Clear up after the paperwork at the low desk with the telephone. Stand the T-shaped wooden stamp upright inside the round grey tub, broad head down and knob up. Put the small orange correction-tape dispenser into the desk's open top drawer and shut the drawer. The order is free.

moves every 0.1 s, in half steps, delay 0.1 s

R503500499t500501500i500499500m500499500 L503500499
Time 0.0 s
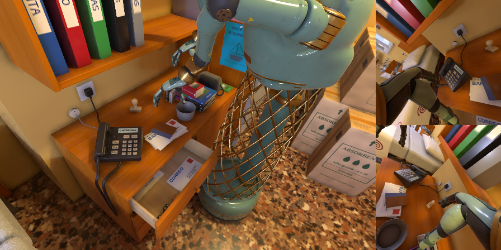C543 R504603461500600500402500483080t513490603i518589604m503590605e510510464 L492609394500600500598500518080t513510603i518411604m503411605e523521365

R495508504498502499500t500509501i500491501m500491500
R483522513498504496500t500511501i500487501m500488500
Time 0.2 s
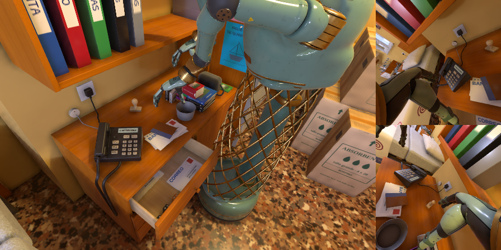C543 R504604461500600500402500483080t513490603i518588605m503589605e510510464 L492609394500600500598500518080t513510603i518411604m503411605e523521365

R487534530499514495500t500515501i500486501m500488500
R505540547499526497500t500512500i500488500m500488500
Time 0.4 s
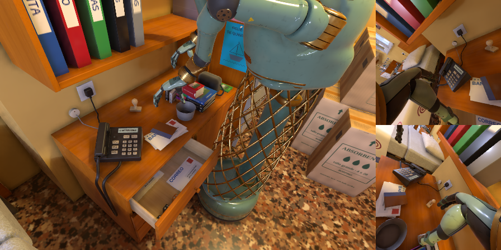C543 R502607463502600499401502485069t513498604i518579605m503581605e509511466 L492609394500600500598500518080t513510603i518411604m503411605e523521365

R520540558500534500500t500502500i500499500m500499500
R527536562502536501500t500510500i500494500m500496500
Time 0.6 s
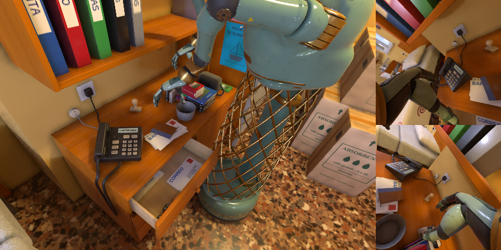C543 R503612469503600498400503497055t513506605i518572606m503574605e508516469 L492609394500600500598500518080t513510603i518411604m503411605e523521365

R526534563503536499500t500504500i500497500m500496500
R524536562503536499500i500496500m500495500
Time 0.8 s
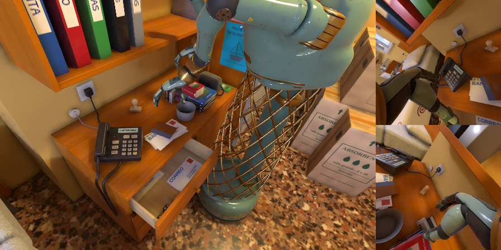C543 R505616476503600498401503511052t513508605i518571606m503574605e508521474 L492609394500600500598500518080t513510603i518411604m503411605e523521365

R523536564501538498500t500499500i500500499m500498500
R520536565501538498500t501511498i500493499m500497499
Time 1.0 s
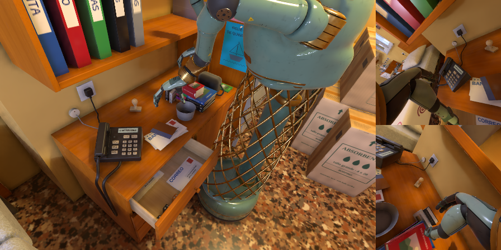C543 R508620484503600498403503524047t513510605i518569606m503571605e509526479 L492609394500600500598500518080t513510603i518411604m503411605e523521365

R518536564501536498500t500501500i500499500m500499500
R518536564500536500500t500508499i500494500m500496500
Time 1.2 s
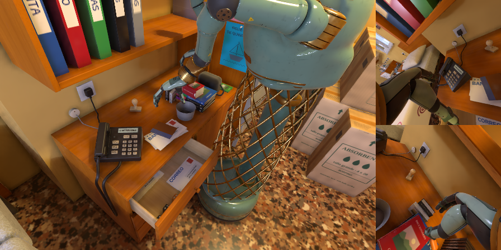C543 R510624491503600497408504538042t513514604i518566605m503570605e510530483 L492609394500600500598500518080t513510603i518411604m503411605e523521365

R517536566500536500500t499495500i500503500m500499500
R517536566501536498500
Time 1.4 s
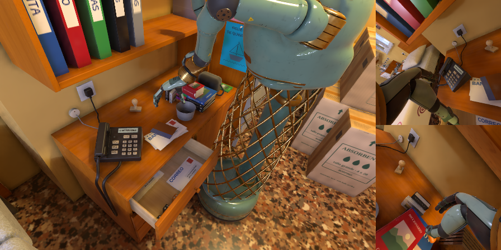C543 R512628498503600496414504551039t513515604i518565605m503568605e513533488 L492609394500600500598500518080t513510603i518411604m503411605e523521365

R518540561501536498500i500504500m500501500
R517544558503536499500
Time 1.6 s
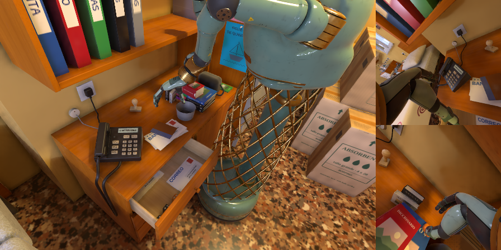C543 R513633506503600496422505562043t512512604i518567605m504568605e515536491 L492609394500600500598500518080t513510603i518411604m503411605e523521365

R514544547503528499500
R511540529501516498500
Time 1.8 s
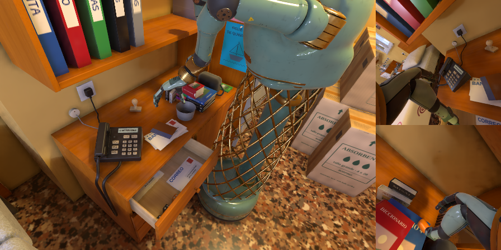C543 R515638512503600496430505572045t512511604i518568605m503569605e517541494 L492609394500600500598500518080t513510603i518411604m503411605e523521365

R507526511500508500500
hold
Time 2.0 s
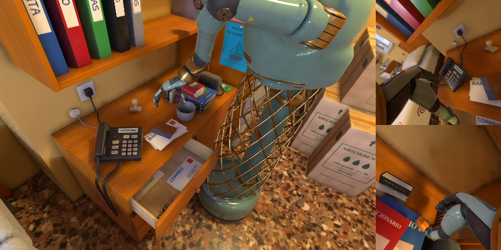C543 R516642515503600496434505575045t512511604i518568605m503569605e519545494 L492609394500600500598500518080t513510603i518411604m503411605e523521365

hold
hold
R503500499
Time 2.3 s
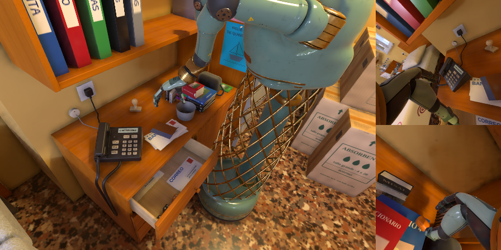C543 R516642515503600496435505575045t512511604i518568605m503569605e519546494 L492609394500600500598500518080t513510603i518411604m503411605e523521365

hold
R500504500501508498500
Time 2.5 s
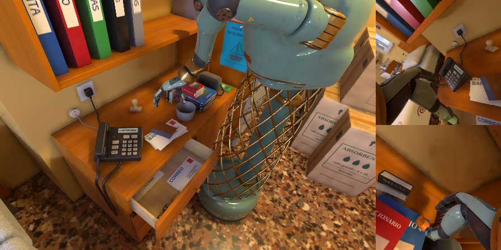C543 R516643515503600496434505575045t512511604i518568605m503569605e519546494 L492609394500600500598500518080t513510603i518411604m503411605e523521365

R499512497501514498500t500505500i500495500m500495500
R500532496500512500500
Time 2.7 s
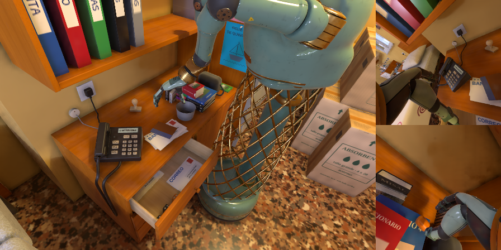C543 R516643515504600496437505578045t512511604i518568605m503569605e519547494 L492609394500600500598500518080t513510603i518411604m503411605e523521365

R502548497500508500500i500495500m500495500
R502548497t500504500i500495500m500495500
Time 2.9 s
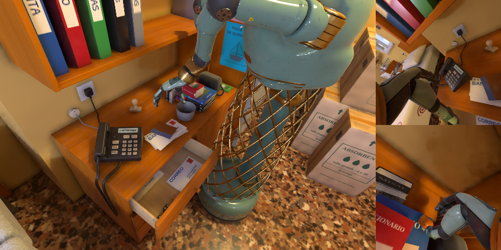C543 R516648515504600496441506580038t512514604i518564605m504565605e519550492 L492609394500600500598500518080t513510603i518411604m503411605e523521365

R504538498500502500500t500503500i500495500m500495500
R504520498t500503500m500495500
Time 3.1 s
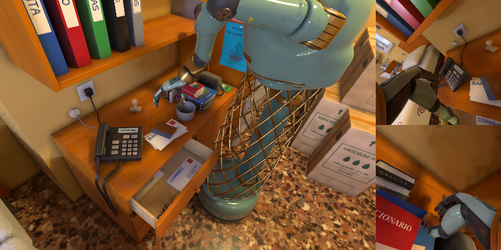C543 R516653514504600496442506581034t512516604i518562605m504562605e520555490 L492609394500600500598500518080t513510603i518411604m503411605e523521365

Rt500503500i500495500m500495500
Rt500503500i500496500m500495500
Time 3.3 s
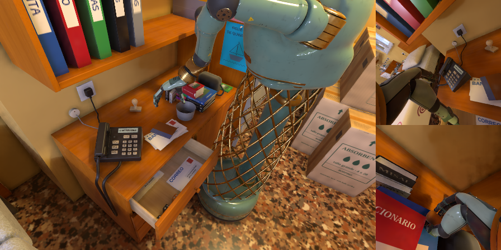C543 R516655514504600496442506581029t512517604i518559605m504559605e521558489 L492609394500600500598500518080t513510603i518411604m503411605e523521365

Rt500503500i500496500m500495500
Rt500503500i500495500m500495500
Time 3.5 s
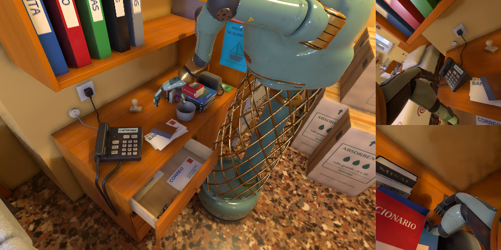C543 R516655514504600496442506581025t513519604i518557605m504556605e521558489 L492609394500600500598500518080t513510603i518411604m503411605e523521365

Rt500503500m500495500
R503498499t500499500i500495500m500499500
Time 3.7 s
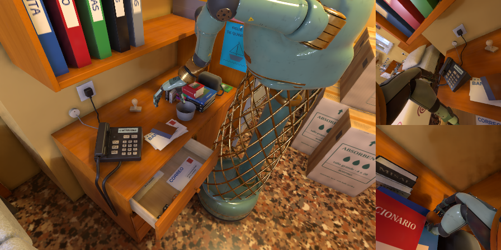C543 R516655514504600496442506581022t513520604i518555605m504554605e521558489 L492609394500600500598500518080t513510603i518411604m503411605e523521365

Rt500504499i500498499m500499499
Rt501512497i500494498m500497498
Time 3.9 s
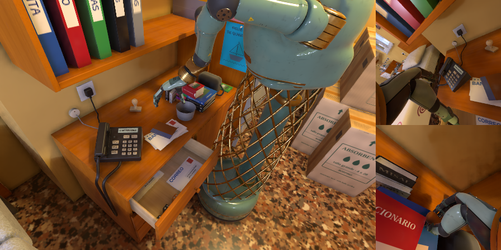C543 R516655514504600496442506581022t512519604i518553606m504553606e521558489 L492609394500600500598500518080t513510603i518411604m503411605e523521365

Rt502520495i499491497m500495498
Rt502519495i499490497m500494498
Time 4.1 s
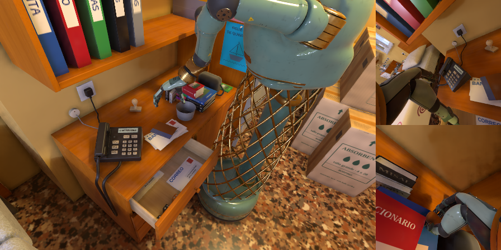C543 R516655514504600496442506581020t513520604i518553605m504553605e521558489 L492609394500600500598500518080t513510603i518411604m503411605e523521365

Rt502518495i499489496m500493498
Ri500487495m500492497
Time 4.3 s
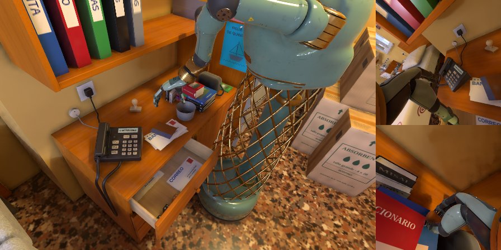C543 R516655514504600496442506581019t513522604i517553605m503554605e521558489 L492609394500600500598500518080t513510603i518411604m503411605e523521365

hold
R503498499t501518495i500488496
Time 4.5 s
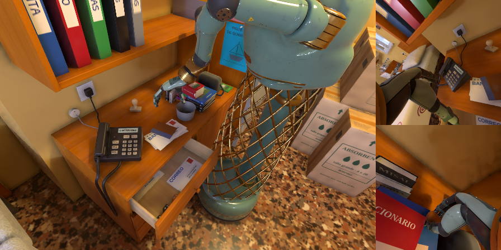C543 R516655514504600496442506581019t513521604i517553605m503553605e521558489 L492609394500600500598500518080t513510603i518411604m503411605e523521365

hold
hold
R501494498 L505502496t500499500i500501500m500501500
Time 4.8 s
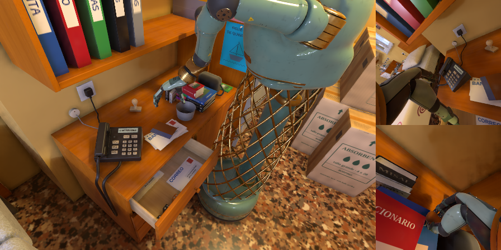C543 R516655514504600496442506581019t513521604i518553605m503553605e521558489 L492609394500600500598500518080t513510603i518411604m503411605e523521365

R502476497 L513510482504498505500t500491501i500509501m500509500
R506458494502496501500 L520520465507496508500t500489501i500513501m500512500
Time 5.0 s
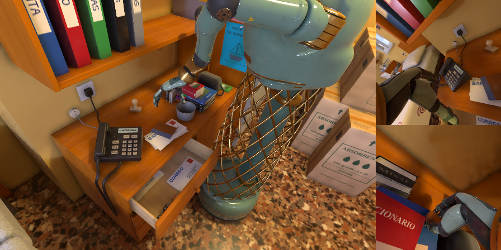C543 R516654514504600496442506581019t513521604i518553605m503553605e521557489 L492609394500600500598500518080t513510603i518411604m503411605e523521365

R516446488502484501500 L530532448509494512500t500485501i500514501m500512500
R525444480501472498500 L538544434514492515500t500488500i500512500m500512500
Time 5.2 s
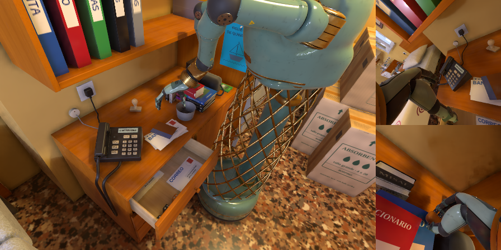C543 R516650514504600496441505581019t513521604i518553605m503553605e520553491 L494611390497600502598502519072t513504604i518419605m504417605e523523361

R528452475501466498500 L544550428516490516500t500488500i500511500m500512500
R529464473501464498500 L546552425515490518500t500488500i500511500m500512500
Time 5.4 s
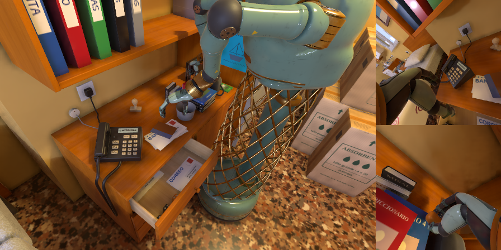C543 R519644512504600497433505574019t513521604i518553605m503553605e519548493 L498616384491599508597507522058t513496605i518427606m504424605e524529354

R527474469498464499500 L546552425517490519500t500488500i500512500m500512500
R522478462498464499500 L545552427517490519500t500489500i500512500m500512500
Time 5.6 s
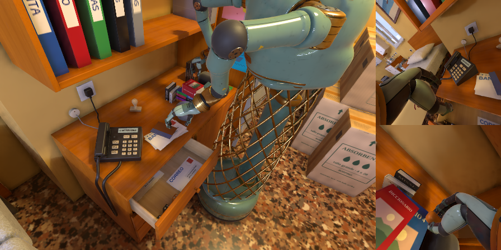C543 R522639509506600498424505564019t513521604i518553605m503553605e518546493 L502622375484598513596512527044t513489605i518433606m504432605e527536347

R515482453501464498500 L545552427515490518500t500490500i500513500m500512500
R509488445501464498500 L545552427515490518500t500490500i500511500m500512500
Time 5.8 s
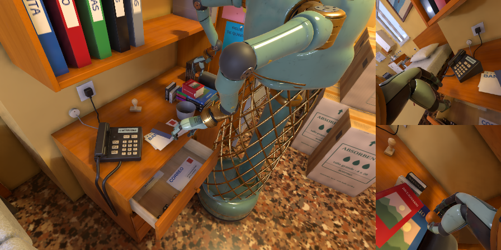C543 R524637505506600498416506553019t513521604i518553605m503553605e518545493 L507627367477595519593517531030t513483605i518440606m504439605e532543340

R504492438501464498500 L546554425517490519500t500490500i500507500m500506500
R501494434501464498500 L545552427517490519500t500496500i500504500m500506500
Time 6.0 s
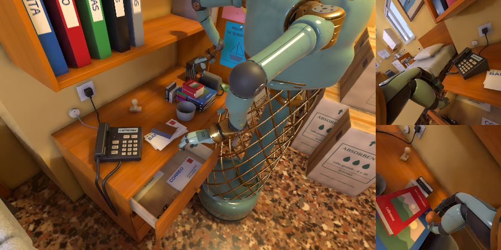C543 R525635499507600500409506541019t513521604i518553605m503553605e516546490 L512633359470592523591521536018t513477605i518448606m504446606e537550335

R499498430499464497500 L543550430514492515500t500495500
R496500426498464499500 L539544437513492514500t500495498i500505498m500503499
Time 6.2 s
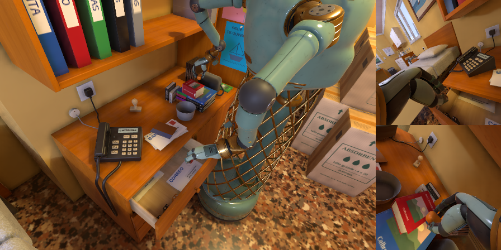C543 R525635492508600502404507528019t513521604i518553605m503553605e514547486 L516639351462588528588525541010t513472605i518451606m504449606e544557333

R493502424498464499500 L531534451510492510500t500497500i500501500m500501500
R490502422498464499500 L519522467507494508500t500499500
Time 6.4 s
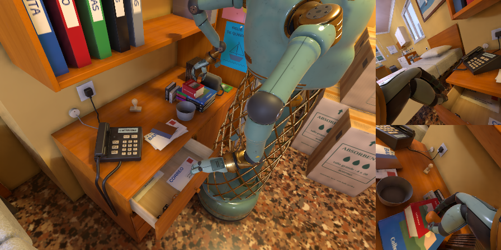C543 R524635484508600502401508515019t513521604i518553605m503553605e512548481 L520644344457584531585527545006t513471605i518452606m504451605e550563332

R489504420501464498500 L509512484
R489506420501464498500 Li500499500
